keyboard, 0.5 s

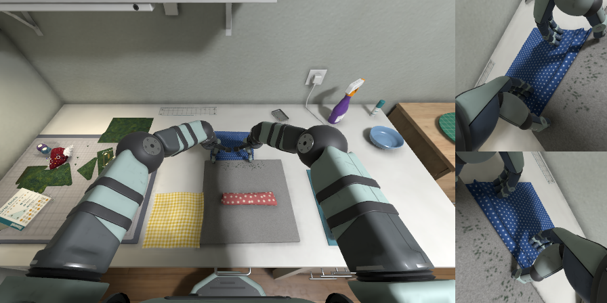R 90 675 504, 4 98 -20, -18 21 96, 60, tips 12 3 104, 18 76 105, 3 76 105, -11 76 103. L -52 675 498, -3 98 -21, -19 -21 -96, 60, tips 12 -3 104, 18 -75 106, 3 -75 105, -11 -76 102. Base. Head 0 52. Camera 816, 0 79 61, 100 0 0

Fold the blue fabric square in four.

R> f1 L> d1 w2 x1
